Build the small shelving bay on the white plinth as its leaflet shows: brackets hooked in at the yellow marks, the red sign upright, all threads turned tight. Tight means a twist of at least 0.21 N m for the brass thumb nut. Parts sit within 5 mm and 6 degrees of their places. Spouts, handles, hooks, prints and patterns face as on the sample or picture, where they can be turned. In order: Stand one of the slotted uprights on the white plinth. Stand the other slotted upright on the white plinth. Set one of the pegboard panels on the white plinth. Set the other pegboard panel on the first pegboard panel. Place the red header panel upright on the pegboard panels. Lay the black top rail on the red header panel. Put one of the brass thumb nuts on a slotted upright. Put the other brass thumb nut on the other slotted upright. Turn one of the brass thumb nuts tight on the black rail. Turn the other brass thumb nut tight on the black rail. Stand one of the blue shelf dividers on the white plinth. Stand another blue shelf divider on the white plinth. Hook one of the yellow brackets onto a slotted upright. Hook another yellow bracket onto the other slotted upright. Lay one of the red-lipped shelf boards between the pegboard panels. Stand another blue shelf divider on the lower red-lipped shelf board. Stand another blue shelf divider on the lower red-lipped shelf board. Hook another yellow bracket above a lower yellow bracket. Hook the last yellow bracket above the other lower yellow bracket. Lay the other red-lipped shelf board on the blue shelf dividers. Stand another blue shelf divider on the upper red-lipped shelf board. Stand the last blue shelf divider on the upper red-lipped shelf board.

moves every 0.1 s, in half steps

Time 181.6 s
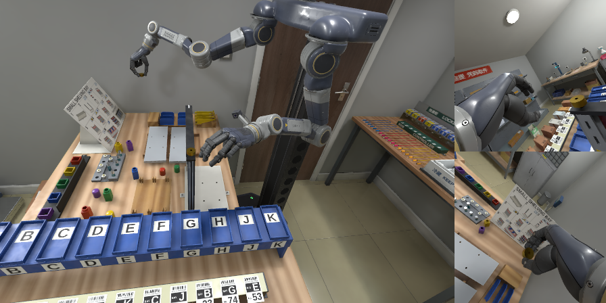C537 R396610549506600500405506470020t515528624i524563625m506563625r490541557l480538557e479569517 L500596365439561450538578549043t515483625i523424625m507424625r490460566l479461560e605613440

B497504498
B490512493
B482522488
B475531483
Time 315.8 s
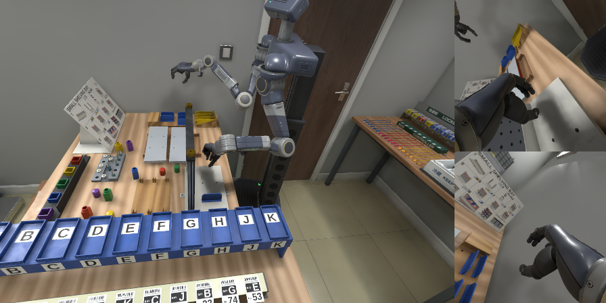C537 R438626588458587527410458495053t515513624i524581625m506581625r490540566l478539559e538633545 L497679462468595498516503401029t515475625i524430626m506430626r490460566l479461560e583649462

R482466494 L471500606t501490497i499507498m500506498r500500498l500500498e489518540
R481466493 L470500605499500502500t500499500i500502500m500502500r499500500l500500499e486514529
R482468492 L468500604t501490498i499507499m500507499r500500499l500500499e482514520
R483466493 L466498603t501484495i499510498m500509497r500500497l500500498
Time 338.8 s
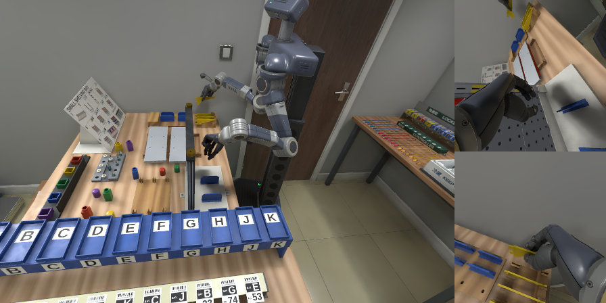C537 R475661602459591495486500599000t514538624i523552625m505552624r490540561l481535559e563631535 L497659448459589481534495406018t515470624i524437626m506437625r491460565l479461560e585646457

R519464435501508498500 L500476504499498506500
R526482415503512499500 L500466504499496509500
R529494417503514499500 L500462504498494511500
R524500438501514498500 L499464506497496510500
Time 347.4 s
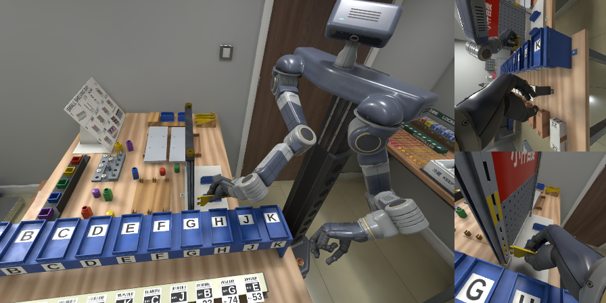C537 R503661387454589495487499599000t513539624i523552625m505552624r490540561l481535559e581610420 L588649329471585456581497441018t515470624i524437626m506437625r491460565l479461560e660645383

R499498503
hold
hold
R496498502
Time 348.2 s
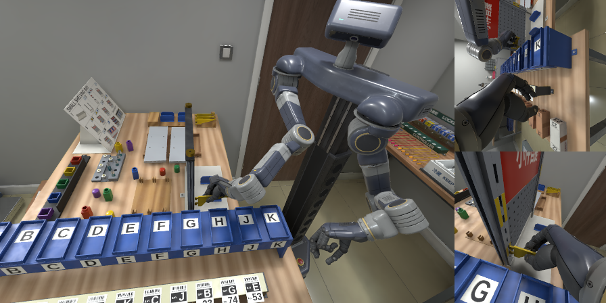C537 R500661386453588495487498599000t513539624i523552625m505552624r490540561l481535559e579609419 L587649329471585456581497441018t515470624i524437626m506437625r491460565l479461560e661645383

R491498500
R491498500
R492498502
R495498503
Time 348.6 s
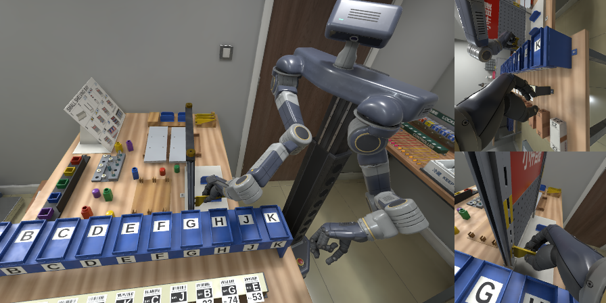C537 R498661386453588495487498599000t513539624i523552625m505552624r490540561l481535559e576609419 L588649329471585456581497441018t515470624i524437626m506437625r491460565l479461560e661645383

hold
hold
hold
R496498502
R491500500
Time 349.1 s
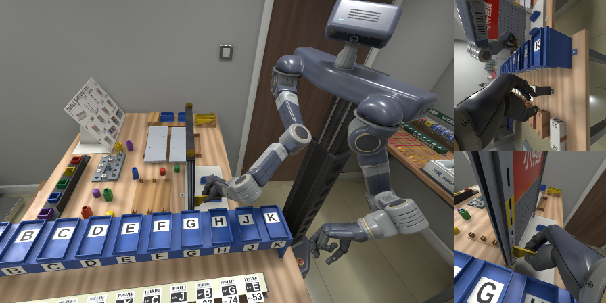C537 R497661385453588495487498599000t513539624i523552625m505552624r490540561l481535559e576609419 L588649329471585456581497441018t515470624i524437626m506437625r491460565l479461560e661645383

R492504502
R495510503498500501500
R497512504l499499503
R500512504l499499504
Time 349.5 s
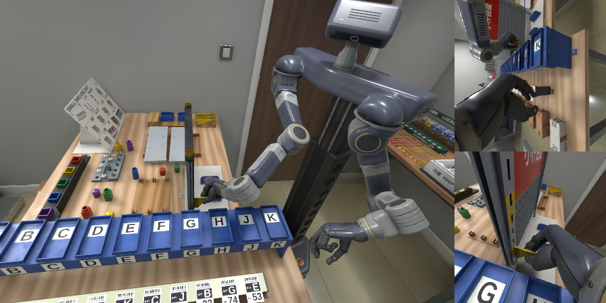C537 R497663385454588495487499599000t513539624i523552625m505552624r490540561l481535559e574609419 L588649329471585456581497441018t515470624i524437626m506437625r491460565l479461560e661645383

R499508503l499500505
Rl499500504
R497502504l500501502
Ri498489496l501501499
Rt504519492i498492497m500492495l501500498
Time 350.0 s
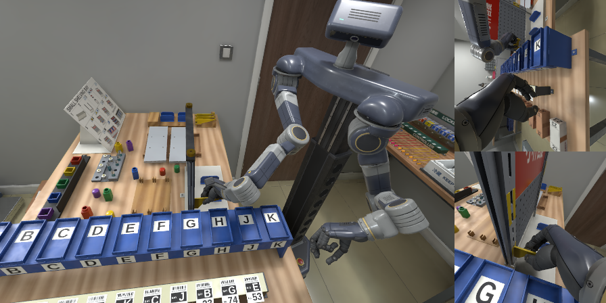C537 R497663385454588495487499599000t513539623i523552626m505552624r490540561l480534563e574609419 L588649329471585456581497441018t515470624i524437626m506437625r491460565l479461560e661645382

Rt501507498i499497499m500497499l500499500
Rt500499500i499501500m500501500
Rt500498500i500502500m500502500
Rt500497500i500504500m500503500
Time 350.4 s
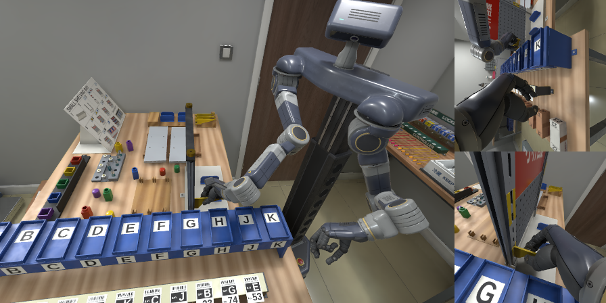C537 R497664385453588495487499599002t512537624i523553626m505554624r490540560l479533562e574609419 L588649329471585456581497441018t515470624i524437626m506437625r491460565l479461560e661645382

Rt500496500i500504500m500504500
Rt502493500i500509500m500507501r500500502l500503499
Rt502496501r500501504
Rm501505501l499505497
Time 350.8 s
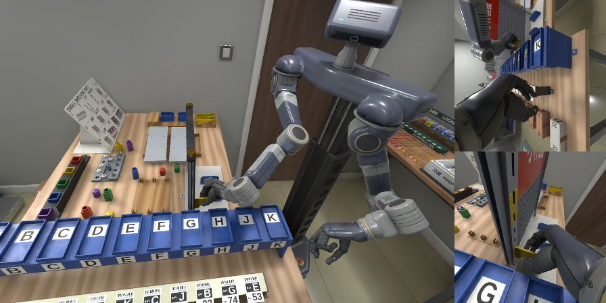C537 R497664385453588495487499599015t514531624i523561626m505560625r490540562l479535561e574609419 L587649329471585456581497441018t515470624i524437626m506437625r491460565l479461560e661645383

Rt501500500r500501503l500505498
Rr500500502
Rr500500503l500501500
R502498504
R507488505r499500503
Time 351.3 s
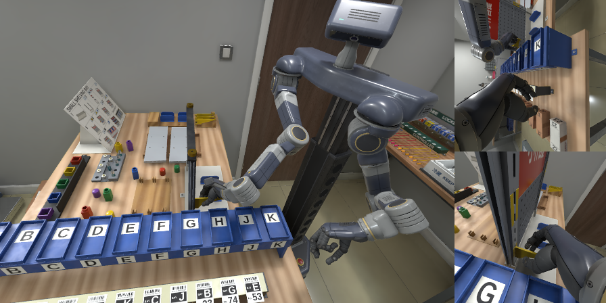C537 R497664385453588495487499599017t515531624i523563626m506563625r490541565l478540559e574609419 L588649329471585456581497441018t515470624i524437626m506437625r491460565l479461560e661645383

R516474505
R523460505
R527454508r500500499e535482497
R523458508
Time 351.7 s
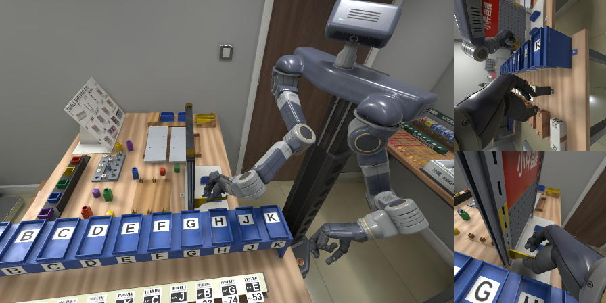C537 R501656386453588495487499599017t515531624i523563626m506563625r490540567l478539560e581608419 L588649329471585456581497441018t515470624i524437626m506437625r491460565l479461560e660645383

R517468506
R509484504
hold
hold
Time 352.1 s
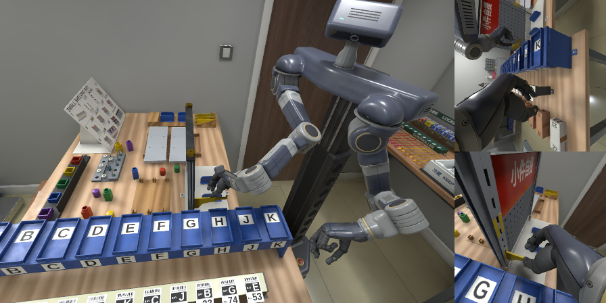C537 R503652386453588495487499599017t515531624i523563626m506563625r490540566l478539559e584606419 L587649329471585456581497441018t515470624i524437626m506437625r491460565l479461560e660645383

hold
Rt500496500i501504499m500504500
Rt500487500i501512499m500513500
Rt500480500i500520500m500520500
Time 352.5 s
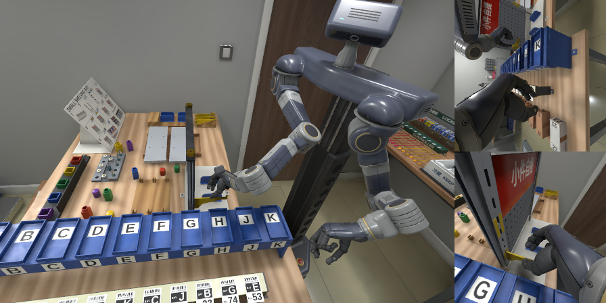C537 R503652386453588495487499599032t515523624i524570625m506571625r490540566l478539559e584606419 L588649329471585456581497441018t515470624i524437626m506437625r491460565l479461560e660645383

Rt500475500i500525500m500523500
Rt501477501i500527500m500526500
Rt501479500i500523499m500524500
Rt500484499
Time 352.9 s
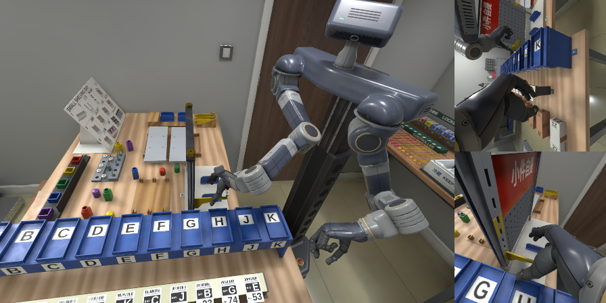C537 R503652386453588495487499599093t515494625i524603625m506602626r490540566l478539559e584606419 L588649329471585456581497441018t515470624i524437626m506437625r491460565l479461560e660645383

Rt500490498i500506499
hold
R501498506t500507501i500496501m500496500
R498498522500498500500t500511501i500488501m500489500
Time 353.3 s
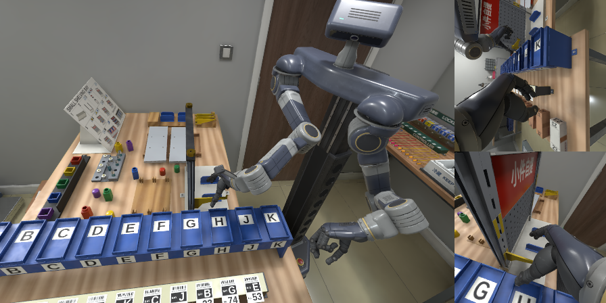C537 R503652387453588495487499599095t515492624i524602626m506603626r490540566l478539559e584606419 L587649329471585456581497441018t515470624i524437626m506437625r491460565l479461560e660645383

R494500542500496500500t500513501i500488501m500489500 L501498502498500501500
R490502569499494498500t500512500i500492499m500489500 L501498502497498504500
R487504589501492497500t500512500i500492499m500488500e549528523 L499498503
R485504602501490497500t500513500i500491500m500488500e548528526 L496500502497498504500
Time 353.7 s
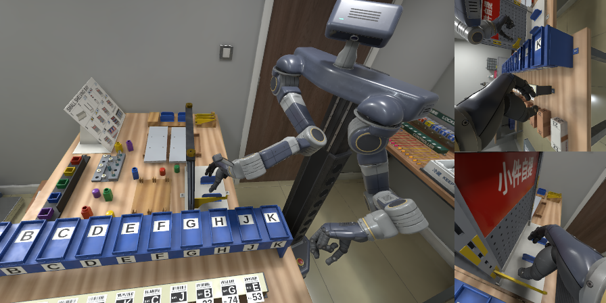C537 R501653402455589492481499598066t515508624i524588625m506588626r490540566l478539559e593612423 L587649329470584454581498442018t515470624i524437626m506437625r491460565l479461560e660646384

R484506607501490497500t500513500i500489500m500488500e542530527 L496500500
R484510607500490500500t500511500i500489500m500488500e533532527 L495500498498498505500
R484512607500490500500t500509500i500489500m500488500e527530528 L495500498498498505500
R485514606501488497500t500509500i500488500m500487500e521528525 L496500500497498504500
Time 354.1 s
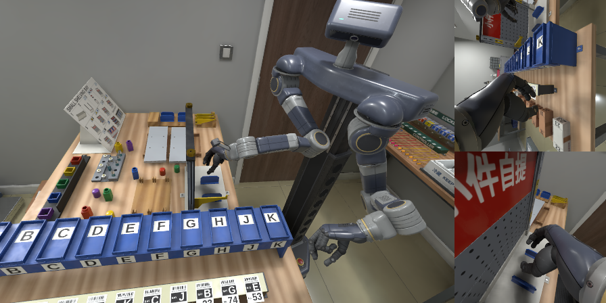C537 R497655425457589488473500596038t515521625i524575626m506573626r490540566l478539559e600618429 L586649328468582453582500443018t515470624i524437626m506437625r491460565l479461560e658647386

R485518606501488497500t500509500i500487500m500488500e514526522 L494500501497498504500
R484522604502488499500t500509500i500494500m500494500l501500500e507528521 L494500501498498505500
R485526602501488497500t500504500i500494500m500496500e502526520 L493500499497498506500
R488528598501488497500t500500499i500498500e496526518 L495502498
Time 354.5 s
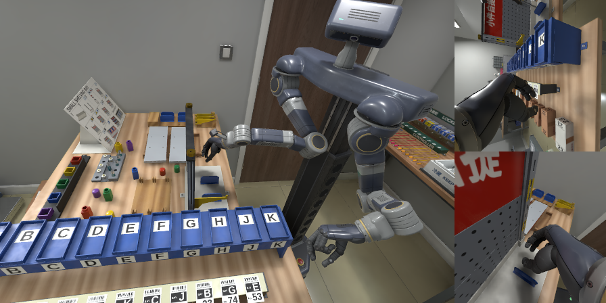C537 R494661447460590484464500593020t515529625i524565626m506564626r490540566l479539559e602624433 L584650328465580451583502444018t515470624i524437626m506437625r491460565l479461560e656649388

R487528589502488499500t500504499i500495499m500496499r500500499e494526517 L495500498497498504500
R491524567502490499500t500502500i500499500m500499500r501500500 L496500500497498504500
R495516544499494498500t500504499i500497499m500498499r500500499
R499508523t500500501i500501500m500501500r500499500 L499500503
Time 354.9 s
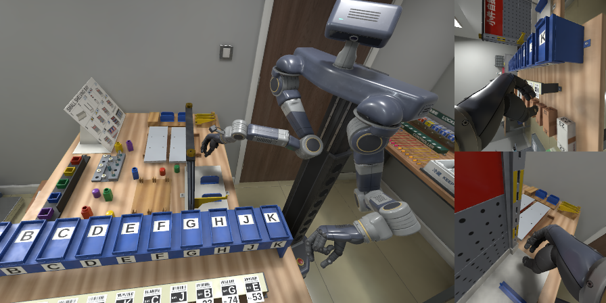C537 R492665460462591482458500591014t515532624i524562625m506561625r490540566l479539559e601629436 L583650327465579450584503445018t515470624i524437626m506437625r491460565l479461560e654650389

hold
hold
hold
Rr500501500
hold
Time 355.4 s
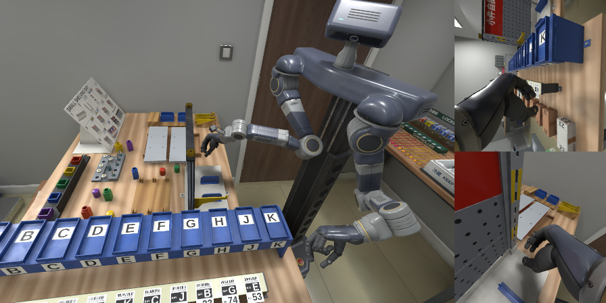C537 R492665460462591482458500591017t515531625i524563625m506562625r490540566l479539559e601629436 L583650327465579450584503445018t515470624i524437626m506437625r491460565l479461560e654650389

B500497498
B500489492
B500477484
R497502511500500500500 L496494509498500501500 B500465476
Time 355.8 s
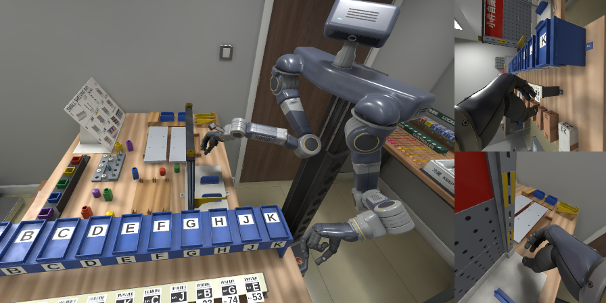C537 R491665466461591483460500592017t515531625i524563625m506562625r490540566l479539559e598629441 L579650331463579451582503443018t515470624i524437626m506437625r491460565l479461560e651650393

L495494512 B500455470
B500447464
B499441459
B499437456
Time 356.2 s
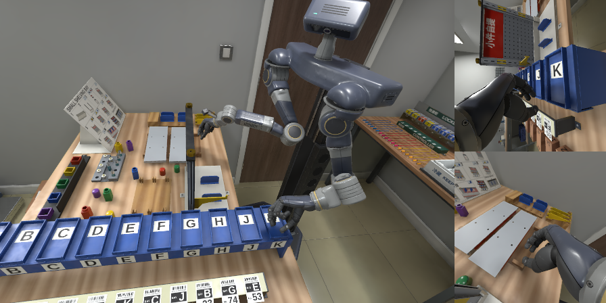C537 R483666501460591488470500595017t515531625i524563625m506562625r490540566l479539559e588629463 L556650357458579455576503435018t515470624i524437626m506437625r491460565l479461560e635650410

B499436455
R503498500 B499437456
B498440458
B499445462
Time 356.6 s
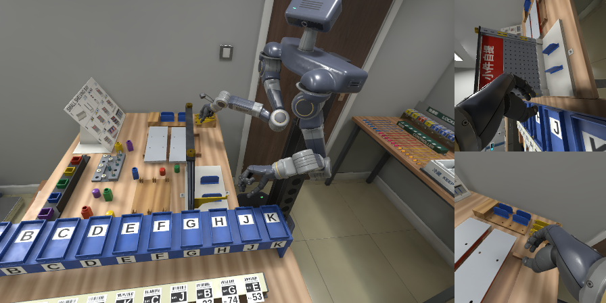C537 R479666544459591493483500599017t515531625i524563625m506562625r490540566l479539559e579629492 L533650391452579461566503425018t515470624i524437626m506437625r491460565l479461560e618650433

B499452467
B500462473
B500473481
B500484489
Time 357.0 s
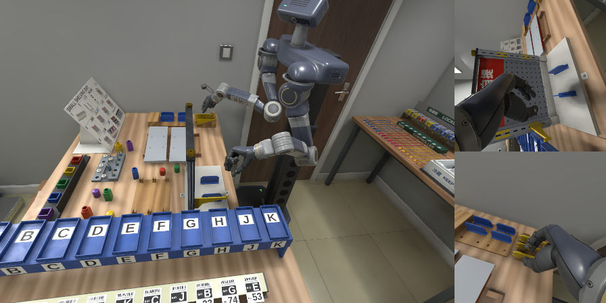C537 R480666571458591496492500600017t515531625i524563625m506562625r490540566l479539559e575629511 L521649415449578464560502420018t515470624i524437626m506437625r491460565l479461560e609650448

hold
hold
hold
hold
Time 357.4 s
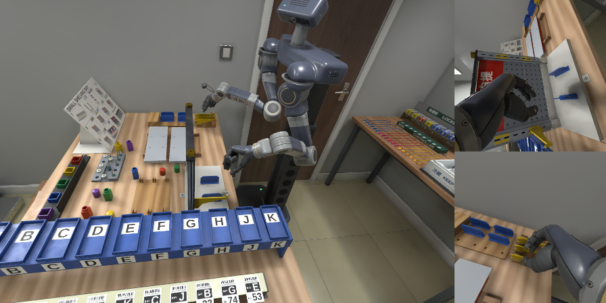C537 R481665572458591497492500600017t515531625i524563625m506562625r490540566l479539559e575629512 L520650415449579465559503420018t515470624i524437626m506437625r491460565l479461560e608650450

hold
hold
hold
hold
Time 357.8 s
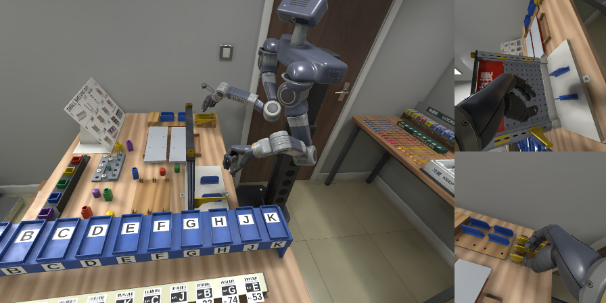C537 R481666573458591497492500600017t515531625i524563625m506562625r490540566l479539559e574629512 L520650416449579465559503419018t515470624i524437626m506437625r491460565l479461560e608650450

hold
hold
R501506520500498500500
R499516538500496500500
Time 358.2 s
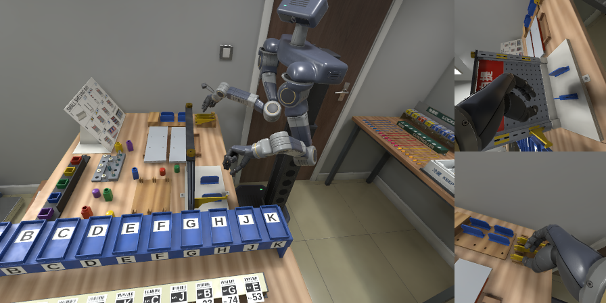C537 R481666573458591497492500600017t515531625i524563625m506562625r490540566l479539559e574629513 L520650416449579465559503420018t515470624i524437626m506437625r491460565l479461560e608650450

R492524562500494500500
R488530575500492497500
R487536576500492497500
R489540567500494500500
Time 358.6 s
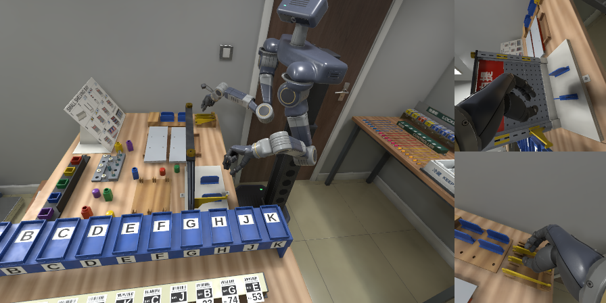C537 R478673588460592494486500599017t515531625i524563625m506562625r490540566l479539559e566637519 L520650416449579465559503419018t515470624i524437626m506437625r491460565l479461560e608650450

R494536547
R498528524
R501516508500500500500
hold
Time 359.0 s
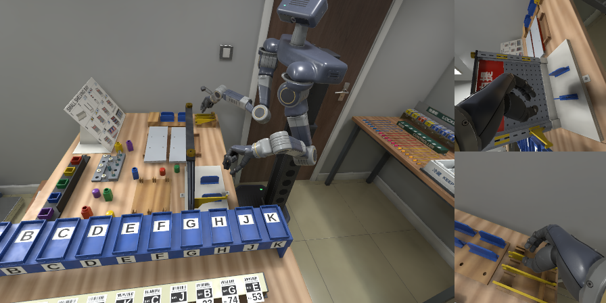C537 R477679594460591494485500599017t515531625i524563625m506562625r490540566l479539559e564641523 L520650416449579465559503420018t515470624i524437626m506437625r491460565l479461560e608650450

hold
hold
hold
R500514506
R501530508499498502500
